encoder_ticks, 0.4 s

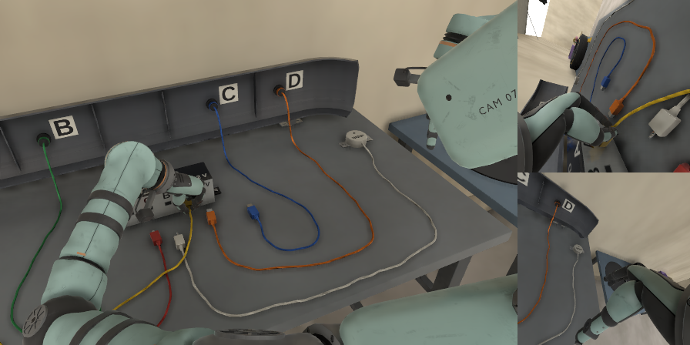R joints 128 65 -90 123 -132 118 -106, 445 -152 255, 0 0 -100, 84 -54 0, 81, tips 13 -10 103, 18 89 104, 3 90 105. L joints 48 52 -22 84 108 -84 -39, 589 267 40, 30 5 -95, -19 98 -1, 0, tips 16 -29 105, 14 -43 105, 5 -37 57. Torso joints 211. Camera -77 255 619, 78 -16 -60, -21 -98 -2
3509,2791,1025,3447,549,3388,839,81,13,-10,103,18,89,104,3,90,105,2595,2644,1803,3002,3278,1093,1600,0,16,-29,105,14,-43,105,5,-37,57,211

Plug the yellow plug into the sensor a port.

3506,2785,1023,3438,548,3385,836,81,13,-10,103,18,89,104,3,90,105,2615,2629,1802,2951,3279,1088,1569,0,14,-39,101,16,-35,102,5,-37,54,211
